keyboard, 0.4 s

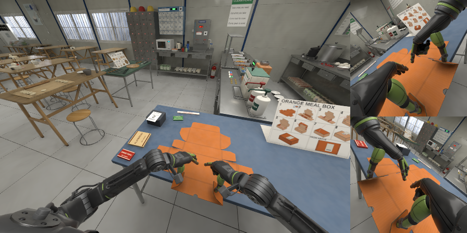R 167 558 263, -24 97 11, -23 -17 96, 68, tips 15 -8 123, 15 105 124, 6 43 75, -10 40 66, -21 39 59. L 64 557 293, 26 97 -4, -74 17 -65, 96, tips 15 13 122, 21 -106 124, 4 -106 125, -13 -107 122, -28 -104 102. Base. Camera 626, 0 61 79, 100 0 0

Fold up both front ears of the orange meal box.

R> a4 f34 w7 k4 e9 j3 x1 L> d8 f33 w4 k5 q9 l1 thumb 1 -2 1
